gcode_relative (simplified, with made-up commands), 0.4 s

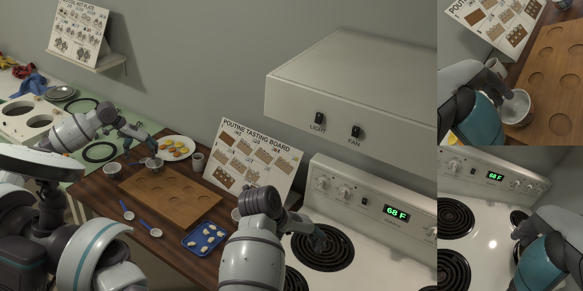R 341 -639 327, -1 0 -100, 63 -78 0, 119, tips 21 -14 152, 30 130 154, 6 130 155. L 770 175 120, 1 0 -100, -49 87 0, 91, tips 21 -2 153, 34 -114 155, 9 -114 154. Camera -456 -780 1248, 74 34 -58, 41 -91 -1

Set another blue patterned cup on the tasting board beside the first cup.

T1 G91 G1 X-0.1 Y0.4 Z0.1
T2 G91 G1 X-45.1 Y82.1 Z-21.2 A0.0 B0.2 C0.5 S91.2
